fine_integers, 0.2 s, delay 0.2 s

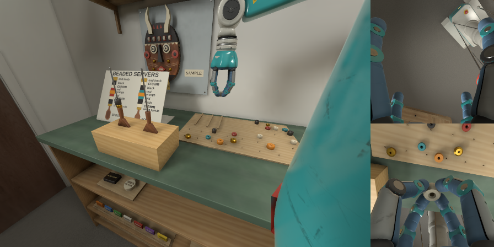R 332 -479 1010, 0 -1 -100, -97 25 0, 14, tips 0 -15 123, 14 0 123, 0 13 123, -13 0 123. L 454 161 1274, 0 0 -100, 0 -100 0, 126, tips 0 73 123, 73 0 123, 0 -73 123, -73 0 123. Base. Head -49 26. Camera 137 -69 1102, 59 -68 -44, -75 -66 0
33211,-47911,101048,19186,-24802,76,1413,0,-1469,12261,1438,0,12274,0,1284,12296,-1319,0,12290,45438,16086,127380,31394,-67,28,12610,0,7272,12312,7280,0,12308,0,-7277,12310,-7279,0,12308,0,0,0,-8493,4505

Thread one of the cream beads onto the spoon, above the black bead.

39803,-41583,105936,21074,-23195,77,18,0,-452,11725,-30,0,11466,0,-297,11379,239,0,11410,45433,16091,127385,31392,-66,31,12610,0,7273,12311,7280,0,12308,0,-7278,12309,-7280,0,12308,-12,-2,-2,-8491,4505
